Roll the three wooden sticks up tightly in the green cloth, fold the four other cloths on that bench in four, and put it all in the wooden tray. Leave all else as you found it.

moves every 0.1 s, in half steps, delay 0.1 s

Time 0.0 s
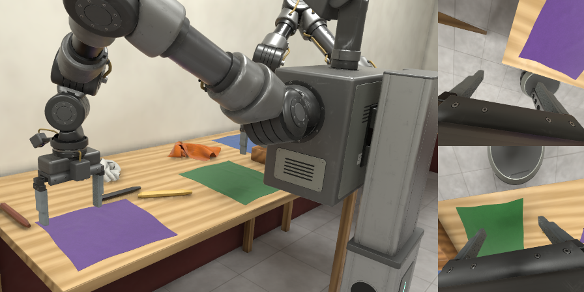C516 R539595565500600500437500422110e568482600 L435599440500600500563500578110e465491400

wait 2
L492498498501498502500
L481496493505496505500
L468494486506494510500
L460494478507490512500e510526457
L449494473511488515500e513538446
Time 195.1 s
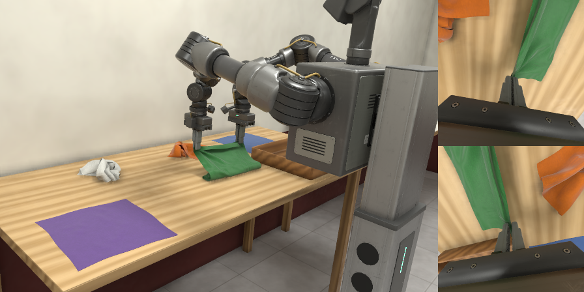C516 R534616657500600500432500573007e589517659 L490615620500600500568500427002e489521561

R488538514 L488542516
R491538510 L491544510
R494540507 L492542508
R495538505 L495540505e508524510
R498536501e499538506 L497538503
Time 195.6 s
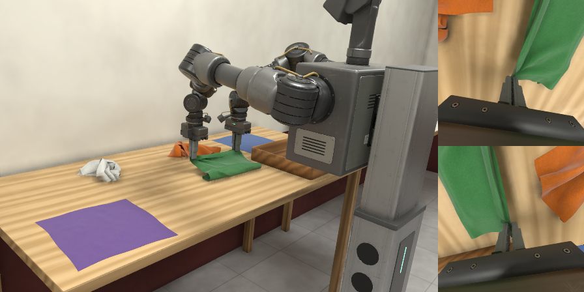C516 R531627660500600500432500573007e585527658 L487626623500600500568500427002e492531566

R500530502 L500532502
R502524500 L500524500
R500516500 L500516500
R499508498 L500510498
hold
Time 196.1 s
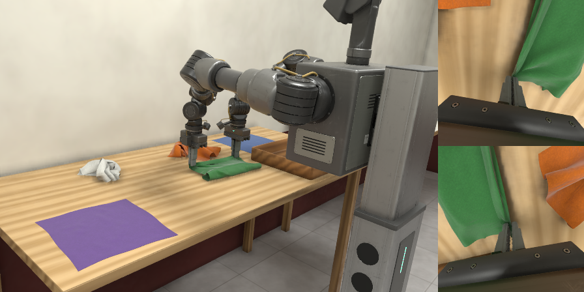C516 R531632660500600501432500573007e585532658 L487632623500600500568500427002e492534567

hold
R502500500 L500500500
hold
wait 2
R500502498 L500502498
R500504498 L502504499
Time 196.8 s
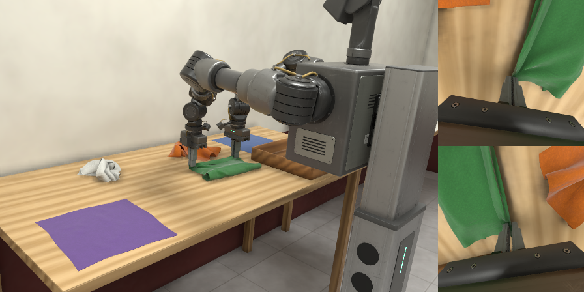C516 R531632660500600501432500573007e585532658 L487632623500600500568500427002e492535567

R503508497 L503506497
R505510495 L505510495
R506512493 L506512493
R505512495 L506514493
R505510495 L503512495
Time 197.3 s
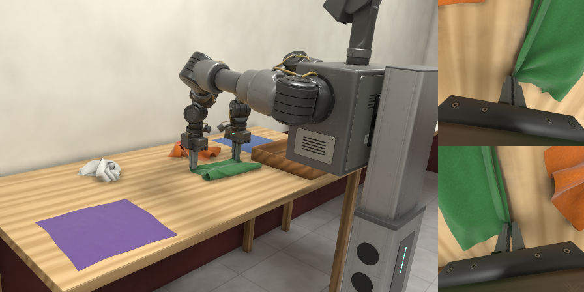C516 R532635659500600501432500573007e585534659 L489635622500600500568500427002e492536566

R505508497 L503510495
R503506497
R500504498500500500516 L502504499500500500520
hold
R500500500
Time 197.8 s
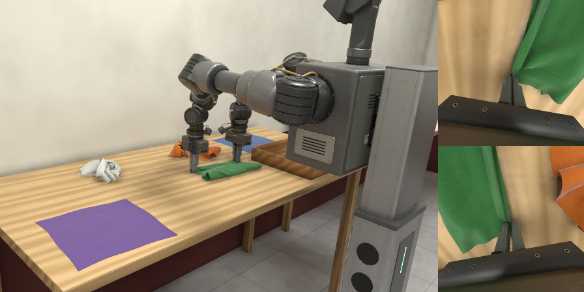C516 R532637658500600501432500573020e585535659 L489637621500600500568500427006e491537566

hold
hold
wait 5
L500498500
R500496500 L500494500
R500490500500500500503 L500488498500500500503
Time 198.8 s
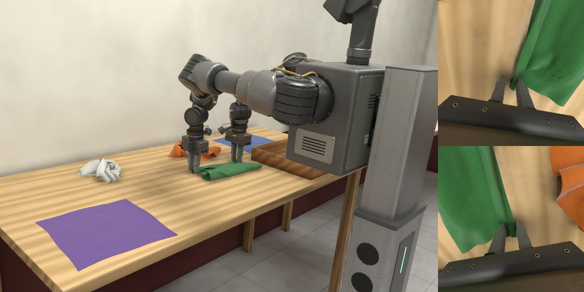C516 R532637659500600501432500573023e585535659 L489636621500600500568500427022e491537566

R502478500 L500478498
R502468499500500500510 L501468496500500500512
R508462494 L506462491
R513462489500500500513 L512460484500500500512
R519464482 L518464476
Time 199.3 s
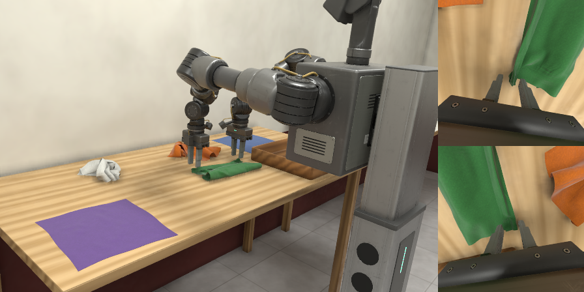C516 R533630658500600501432499573039e587531660 L490630620500600500568500427041e490533565

R524468477500500500513 L524468471500500500513
R527470476 L528472470
R527476474500500500509 L526476467500500500508
R528484470 L529486466
R530494468498500500506 L531496466498500500506e489486485
